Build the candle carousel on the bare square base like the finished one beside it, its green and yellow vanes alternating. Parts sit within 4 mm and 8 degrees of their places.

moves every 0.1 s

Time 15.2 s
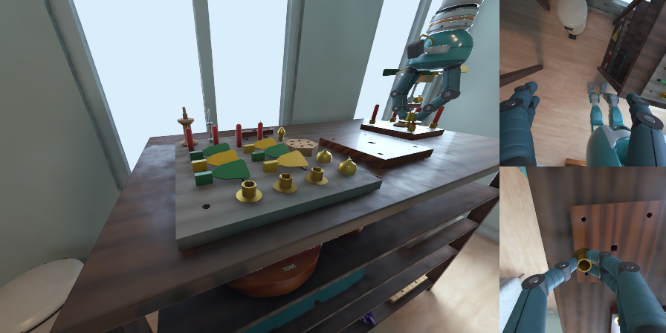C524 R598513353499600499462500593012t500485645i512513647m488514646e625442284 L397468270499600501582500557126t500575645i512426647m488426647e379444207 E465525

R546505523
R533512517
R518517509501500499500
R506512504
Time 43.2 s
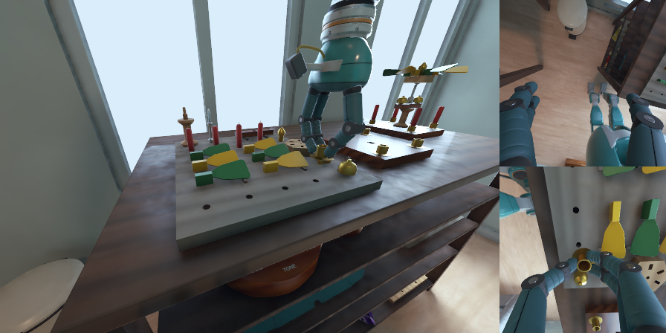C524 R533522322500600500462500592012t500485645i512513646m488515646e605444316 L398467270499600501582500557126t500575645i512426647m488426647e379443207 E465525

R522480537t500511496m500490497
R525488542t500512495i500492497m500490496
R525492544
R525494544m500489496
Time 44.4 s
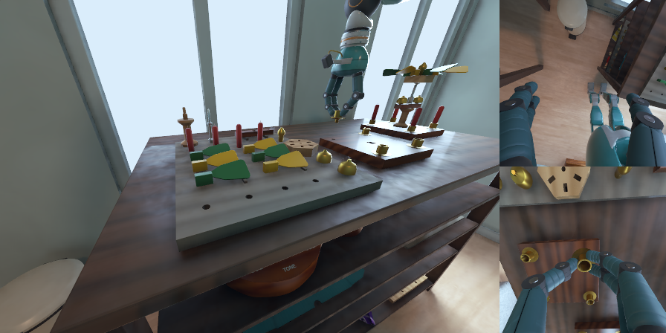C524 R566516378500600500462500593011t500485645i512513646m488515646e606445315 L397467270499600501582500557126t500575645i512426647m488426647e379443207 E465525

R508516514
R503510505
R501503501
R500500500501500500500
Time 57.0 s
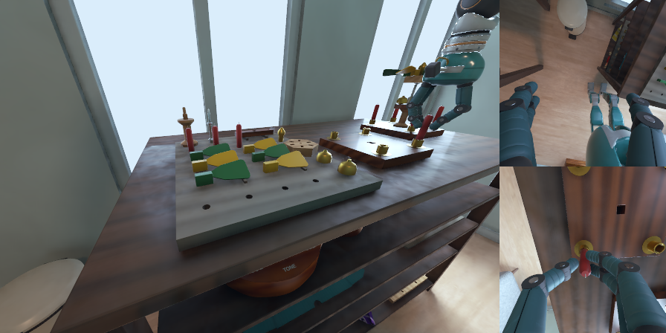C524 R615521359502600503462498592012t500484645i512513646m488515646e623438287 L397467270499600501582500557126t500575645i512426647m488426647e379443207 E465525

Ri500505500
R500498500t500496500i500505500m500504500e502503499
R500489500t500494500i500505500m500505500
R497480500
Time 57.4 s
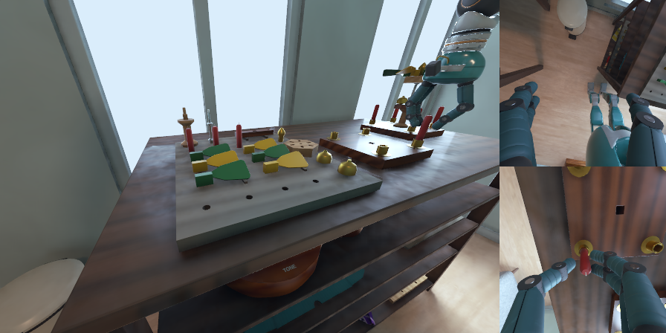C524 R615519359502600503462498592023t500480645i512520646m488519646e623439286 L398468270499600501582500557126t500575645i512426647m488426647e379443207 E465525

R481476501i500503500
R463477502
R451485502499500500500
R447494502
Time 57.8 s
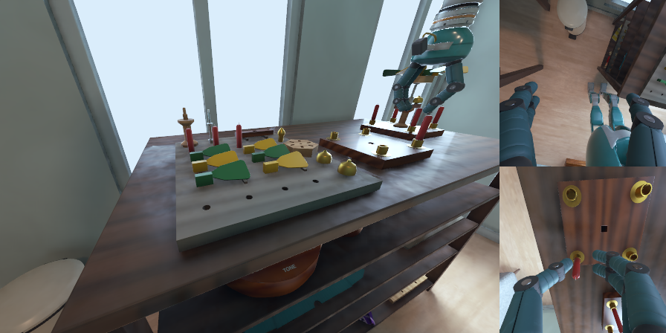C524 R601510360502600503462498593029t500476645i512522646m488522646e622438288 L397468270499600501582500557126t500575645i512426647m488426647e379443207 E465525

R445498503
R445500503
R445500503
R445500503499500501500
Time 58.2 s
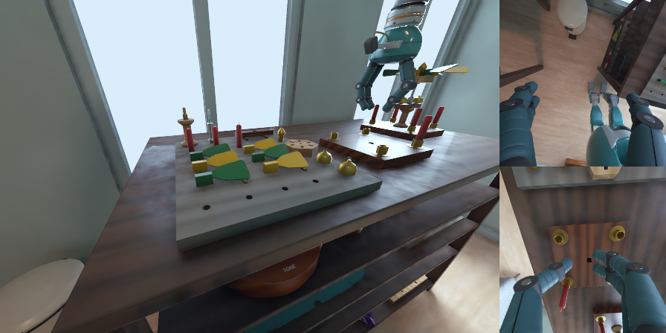C524 R577510361502600503462498593029t500476645i512523646m488522646e617440298 L398468270499600501582500557126t500575645i512426647m488426647e379443207 E465525

R445500503
R445500503
R445500502499500500500
R445500503
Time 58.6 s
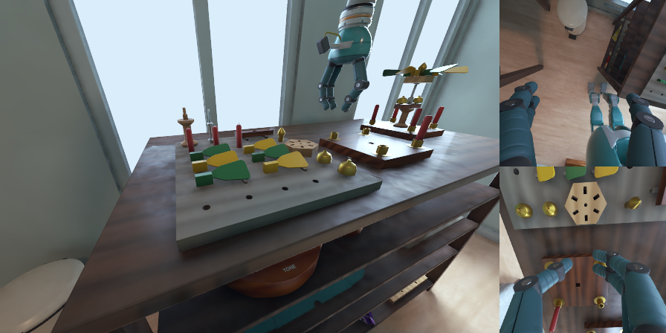C524 R553510362501600501462499593029t500476645i512523646m488522646e608443312 L398468270499600501582500557126t500575645i512426647m488426647e379443207 E465525

R445500503
R445500503e465506529
R445500503
R445500503
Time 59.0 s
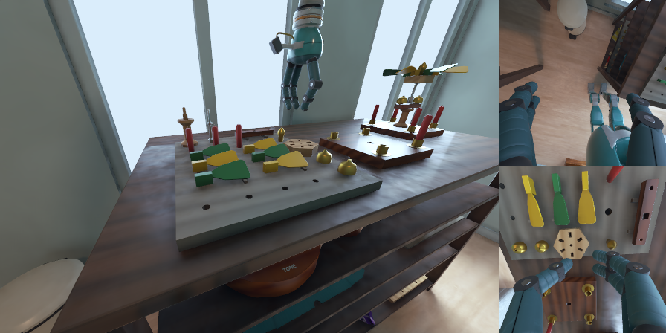C524 R529509364501600501462499593029t500476645i512523646m488522646e593447325 L397468270499600501582500557126t500575645i512426647m488426647e379443207 E465525

R445501502499500501500
R445501503
R446504503
R450508503
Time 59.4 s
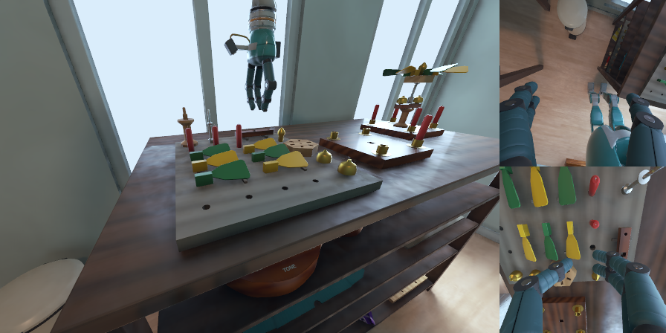C524 R505510365500600500462500593029t500476645i512523646m488522646e573450335 L397467270499600501582500557126t500575645i512426647m488426647e379443207 E465525

R464514502
R479517501
R492512500
hold
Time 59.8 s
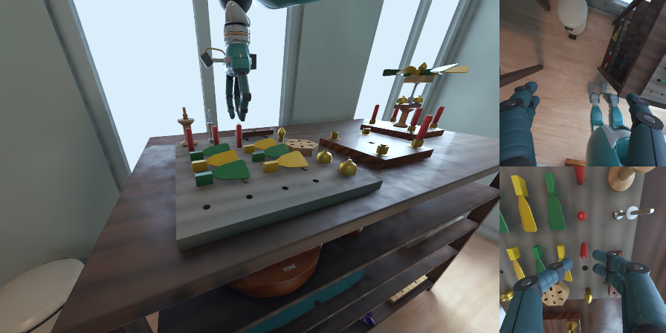C524 R494516366500600500462500593029t500476645i512523646m488522646e563454337 L398468270499600501582500557126t500575645i512426647m488426647e379443207 E465525

hold
hold
hold
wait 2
R500507500t500504500i500495500m500496500e499498500
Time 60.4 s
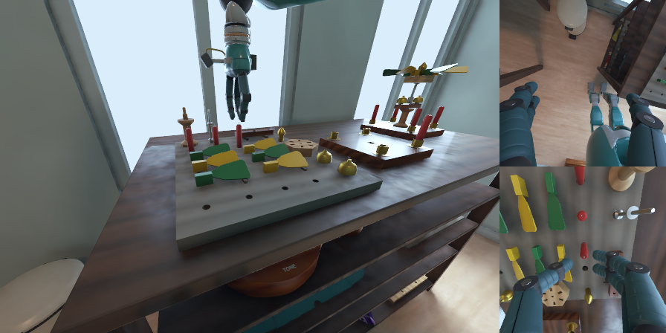C524 R494516366500600500462500593029t500476645i512523646m488522646e563454337 L397468270499600501582500557126t500575645i512426647m488426647e379443207 E465525

R499515500
R499520500m500496500
R500522500t500504500i500495500m500496500
R500519500t500504500i500495500m500496500
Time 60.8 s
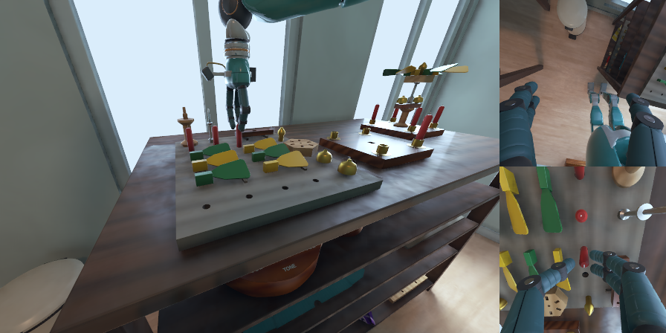C524 R494524366500600500462500593020t500480645i512518647m488518646e563456338 L397467270499600501582500557126t500575645i512426647m488426647e379443207 E465525

R500512500i500495500m500496500
R500505500t500504500i500495500m500496500
Rt500504500i500495500m500496500
R500500500i500495500m500496500
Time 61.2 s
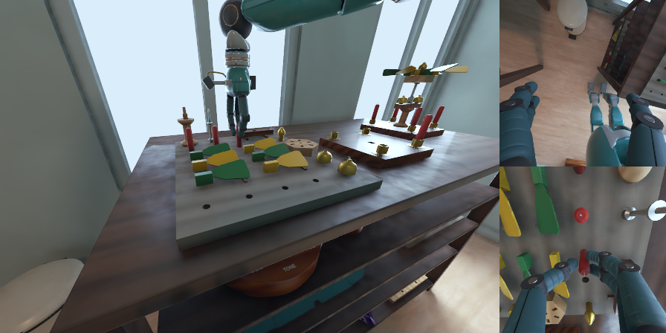C524 R494527365500600500462500593011t500485645i512512647m488514646e563458338 L397467270499600501582500557126t500575645i512426647m488426647e379443207 E465525

Rt500504500i500495500m500496500
Rt500501500i500495500m500495500
Ri500499500m500499500
Rt500504498i500497498m500497498
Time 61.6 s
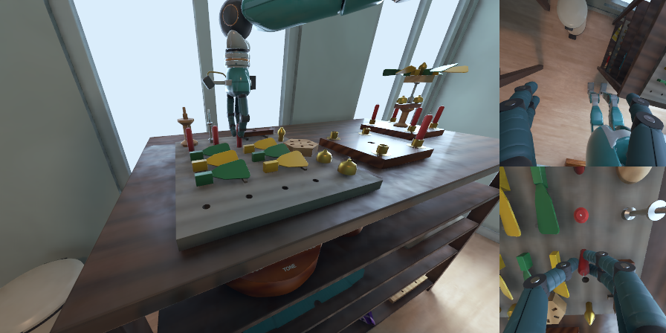C524 R494527366500600500462500593007t500486646i512509647m488511647e563458338 L397467270499600501582500557126t500575645i512426647m488426647e379443207 E465525

Rt500509496i500495497m500495497
Rt500511495i500492496m500493497
Ri500493497
R500499500t500509497
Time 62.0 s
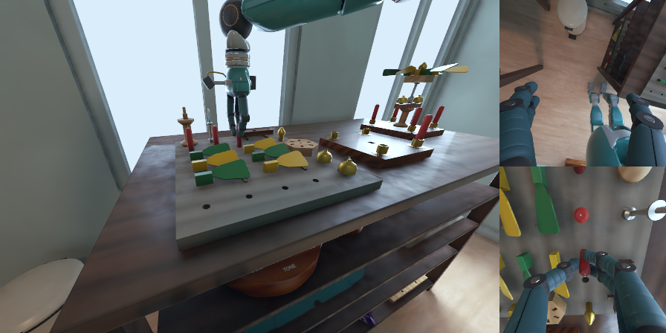C524 R494527366500600500462500593004t500488644i512508646m488510646e563458338 L397467270499600501582500557126t500575645i512426647m488426647e379443207 E465525

R500493500i500493497
R502485501t500508497
R512478503
R525475506
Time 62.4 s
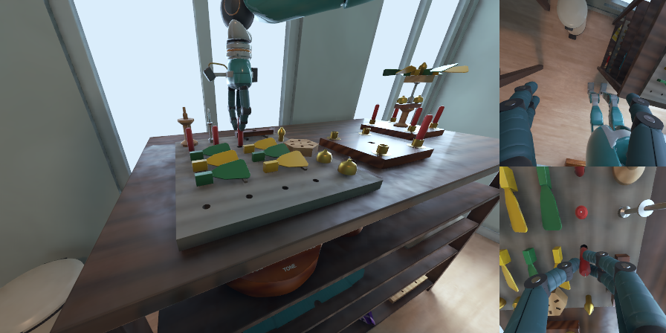C524 R496521366500600500462500593004t500488645i512508646m488511646e565455337 L397467270499600501582500557126t500575645i512426647m488426647e379443207 E465525

R538479510
R546486512
R549492513
R550494513e533492486
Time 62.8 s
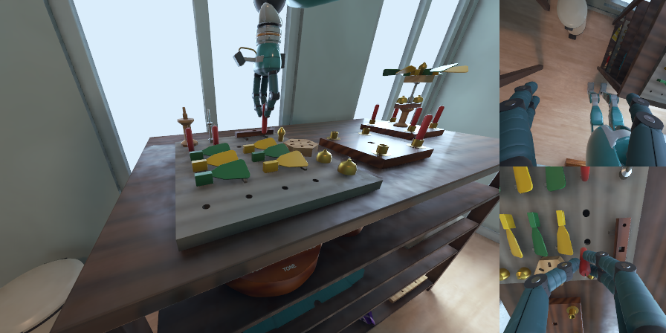C524 R514514371500600500462500593004t500488645i512508646m488511646e579452333 L397467270499600501582500557126t500575645i512426647m488426647e379443207 E465525

R551494513e531490485
R551495513
R550496513
R550495513
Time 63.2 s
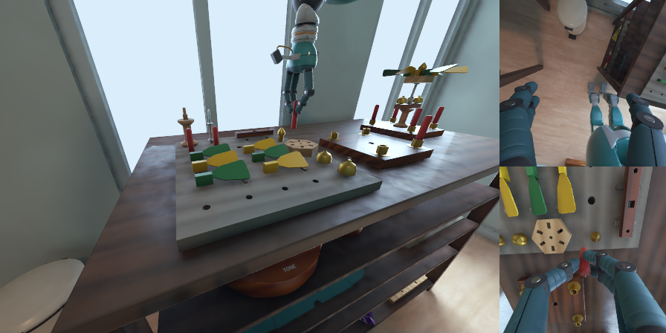C524 R536513377500600500462500593004t500488645i512508646m488511646e592449326 L397468270499600501582500557126t500575645i512426647m488426647e379444207 E465525

R550494513
R550495513500500499500
R550495513
R550495513
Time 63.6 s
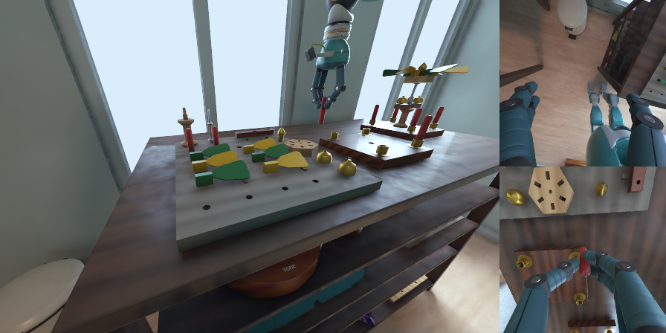C524 R558510382501600500462500593004t500488645i512508646m488511646e600447320 L397468270499600501582500557126t500575645i512426647m488426647e379443207 E465525

R550494513
R550495513
R550496513
R550497513
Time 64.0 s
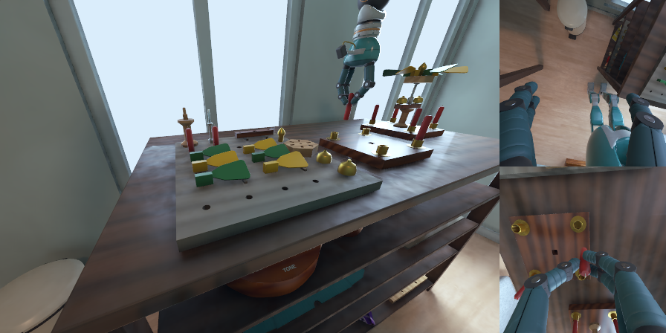C524 R580508388501600500462501593004t500488645i512508646m488511646e604446317 L398468270499600501582500557126t500575645i512426647m488426647e379443207 E465525

R550500513
R546504513
R532511509
R517515505
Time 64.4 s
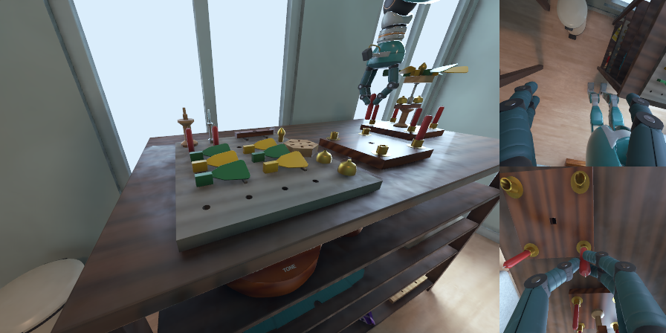C524 R599510392501600499462501593004t500488645i512508646m488511646e604448318 L398468270499600501582500557126t500575645i512426647m488426647e379443207 E465525

R506511502
hold
hold
hold
hold
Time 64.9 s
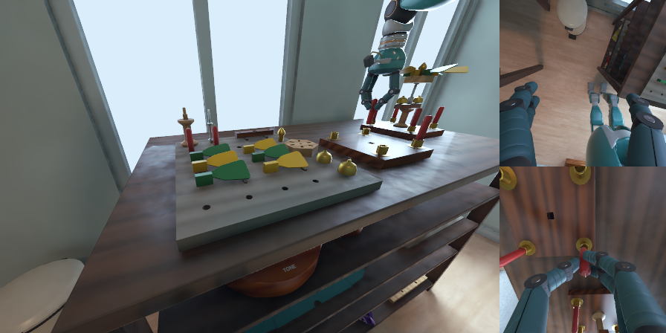C524 R601513393501600500462501593004t500488645i512508646m488511646e603449318 L398468270499600501582500557126t500575645i512426647m488426647e379443207 E465525

hold
hold
R500506500501500500500
R500511500502500501500
R500510500502500501500
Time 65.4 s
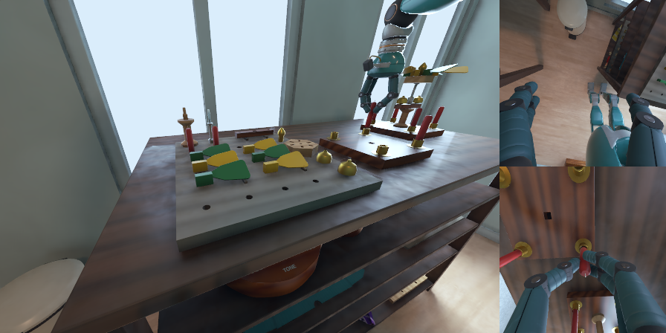C524 R601516393501600501462499593004t500488645i512508646m488511646e604449318 L398468270499600501582500557126t500575645i512426647m488426647e379443207 E465525

R500506500
R500504500
R500504500
R500505500
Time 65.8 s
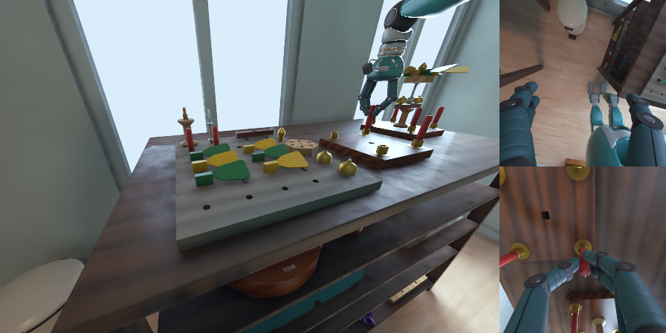C524 R601518393500600502462498593004t500488645i512508646m488511646e605449318 L398468270499600501582500557126t500575645i512426647m488426647e379443207 E465525

R500506500
hold
hold
hold
R500503500t500504499i500497499m500496499
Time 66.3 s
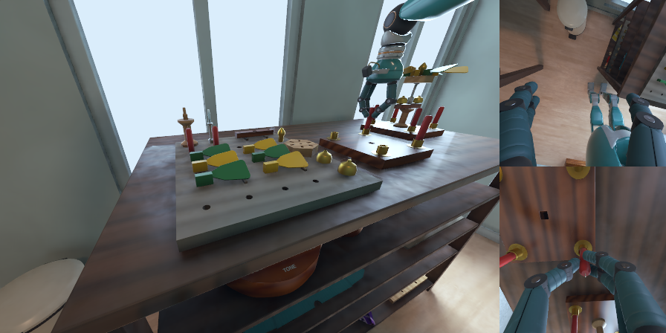C524 R601519393500600502462498593004t500488645i512508646m488511646e605450318 L398468270499600501582500557126t500575645i512426647m488426647e379443207 E465525

R500506500t500500501i500499500m500499500
R500506500t500498500i500502500m500502500
R500504500t500497500i500503500m500503500
Rt500496499i500504500m500504500
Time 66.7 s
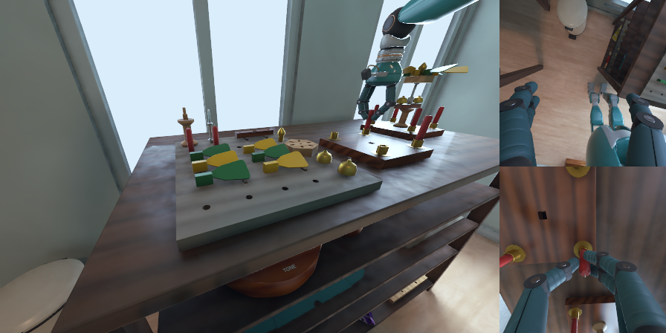C524 R601521393500600502462498593007t500486645i512509646m488512646e604450318 L397468270499600501582500557126t500575645i512426647m488426647e379443207 E465525

Rt500495500i500509500m500506500
hold
hold
R501490500t500496500i500505500m500504500
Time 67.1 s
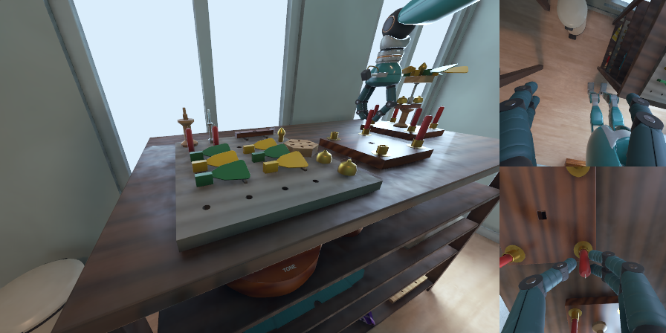C524 R601521393500600502462498593018t500482645i512517646m488517646e604450318 L397468270499600501582500557126t500575645i512426647m488426647e379443207 E465525

R498479499t500495500i500505500m500505500
R487470496t500495500
R473469493i500503500
R460477489
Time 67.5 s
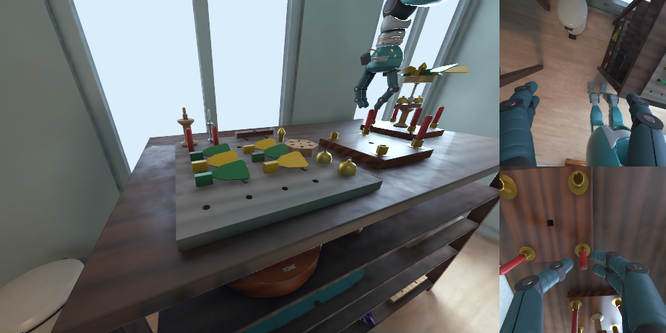C524 R595510391500600502462498593028t500477645i512522646m488522646e606447316 L398468270499600501582500557126t500575645i512426647m488426647e379443207 E465525

R452488487499500500500
R449496486
R448500485499500500500
R448501485e491499507
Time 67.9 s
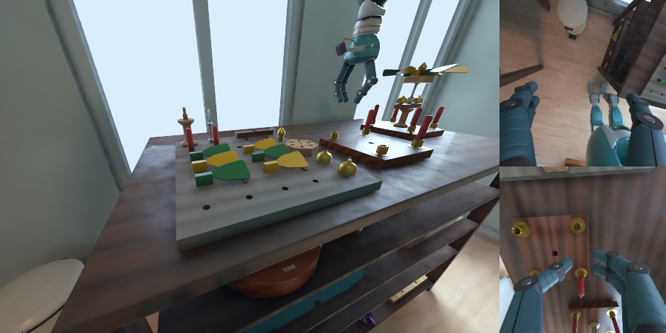C524 R574507385501600502462499593029t500476645i512522646m488522646e605446316 L398468270499600501582500557126t500575645i512426647m488426647e379443207 E465525

R448502486e488499510
R448501486
R449502485499500500500
R449502486
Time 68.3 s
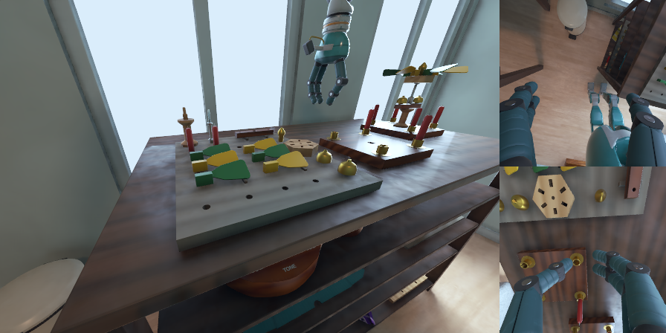C524 R551507379501600501462499593029t500476645i512522646m488522646e599446321 L398467270499600501582500557126t500575645i512426647m488426647e379443207 E465525

R448501486
R448501486
R448501485
R448502486e469503516
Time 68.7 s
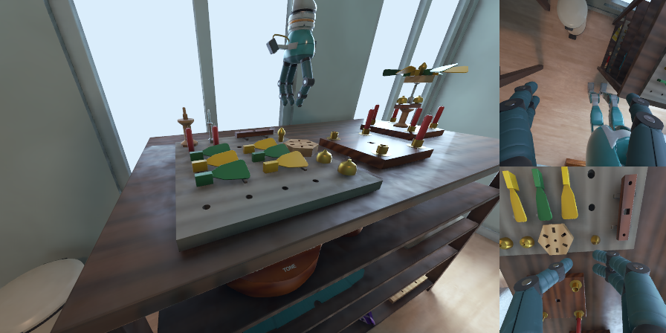C524 R528508373501600501462499593029t500476645i512522646m488522646e588449328 L397468270499600501582500557126t500575645i512426647m488426647e379443207 E465525

R449502486e467501515
R448501486499500500500e465502514
R448501486
R449503486
